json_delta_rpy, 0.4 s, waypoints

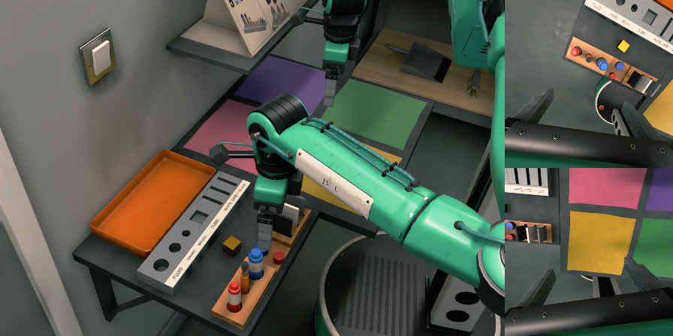R 344 46 271, 0 0 -100, 0 -100 0, 110. L 402 432 246, 0 0 -100, 0 -100 0, 110. Base. Camera 317 1038 947, 14 -71 -69, -98 -22 2

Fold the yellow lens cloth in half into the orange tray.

{"right": {"position": {"x": -5.0, "y": -6.7, "z": -1.8}, "rotation": {"roll": -0.1, "pitch": 0.1, "yaw": 4.0}, "grip": 0.94}, "left": {"position": {"x": -4.7, "y": -5.8, "z": -0.4}, "rotation": {"roll": -0.1, "pitch": 0.1, "yaw": -5.5}, "grip": 0.94}}
